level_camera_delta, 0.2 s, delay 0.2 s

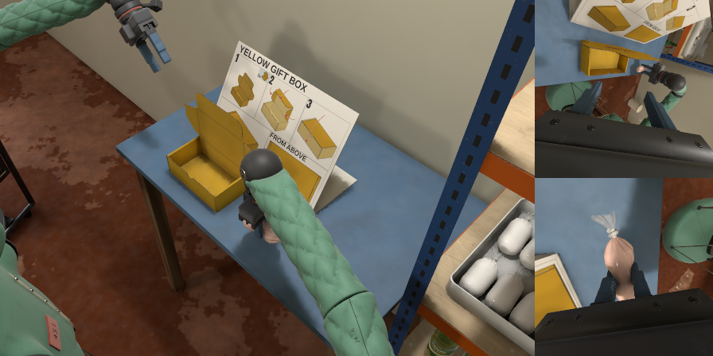R -21 978 714, 0 100 1, -64 1 -77, 24. L -274 744 1052, 49 71 -51, 49 -70 -51, 71. Base. Camera 1042, -1 75 67, 100 1 0

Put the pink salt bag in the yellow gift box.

R444458564501503498496 L500500501 B500500500
